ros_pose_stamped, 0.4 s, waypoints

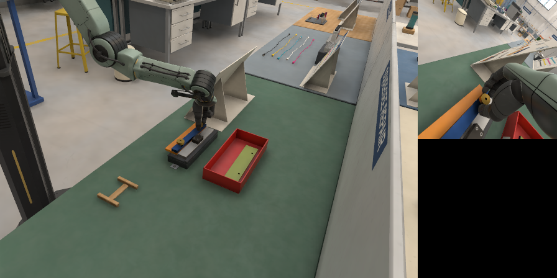R 556 -267 75, 1 -1 -100, 56 83 0, 30, tips 20 32 148, 31 80 150, 8 81 150, -14 48 80. Base. Camera 118 -1179 712, 38 72 -57, 91 -41 10
pose: {position: {x: 0.5557, y: -0.2666, z: 0.0750}, orientation: {x: 0.291, y: 0.957, z: -0.002, w: 0.007}}
gripper: {position: 0.0297}
thumb: {thumb_x: 0.0195, thumb_y: 0.0317, thumb_z: 0.1485}
index: {index_x: 0.0308, index_y: 0.0804, index_z: 0.1499}
middle: {middle_x: 0.0081, middle_y: 0.0806, middle_z: 0.1501}
ring: {ring_x: -0.0137, ring_y: 0.0484, ring_z: 0.0796}
base: {forward: 0.0000, left: 0.0000, turn_left: 0.000}

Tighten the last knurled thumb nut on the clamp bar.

pose: {position: {x: 0.5553, y: -0.2659, z: 0.0761}, orientation: {x: 0.035, y: 0.999, z: 0.001, w: -0.001}}
gripper: {position: 0.0299}
thumb: {thumb_x: 0.0194, thumb_y: 0.0318, thumb_z: 0.1485}
index: {index_x: 0.0308, index_y: 0.0802, index_z: 0.1498}
middle: {middle_x: 0.0081, middle_y: 0.0800, middle_z: 0.1500}
ring: {ring_x: -0.0136, ring_y: 0.0483, ring_z: 0.0797}
base: {forward: 0.0001, left: 0.0001, turn_left: 0.000}
